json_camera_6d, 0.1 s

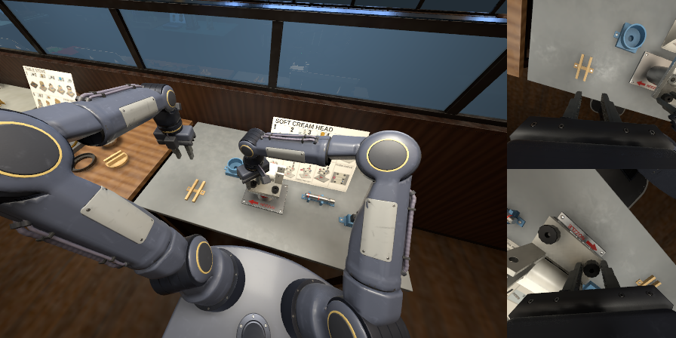R 0 60 677, 0 61 79, -86 41 -31, 35. L -251 -50 620, 0 61 79, 100 5 -3, 36. Base. Camera 743, 0 -61 -79
{"right": {"position": [0.000, 0.060, 0.677], "rotation": [0.518, 0.676, -0.524, -0.855, 0.412, -0.315], "gripper": 0.035}, "left": {"position": [-0.251, -0.050, 0.620], "rotation": [0.057, -0.793, 0.607, 0.998, 0.047, -0.033], "gripper": 0.036}, "base": [0.000, 0.000, 0.000]}

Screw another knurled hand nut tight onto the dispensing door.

{"right": {"position": [-0.001, 0.059, 0.677], "rotation": [0.757, 0.515, -0.402, -0.653, 0.601, -0.461], "gripper": 0.016}, "left": {"position": [-0.251, -0.050, 0.619], "rotation": [0.057, -0.793, 0.607, 0.998, 0.047, -0.033], "gripper": 0.036}, "base": [0.000, 0.000, 0.000]}
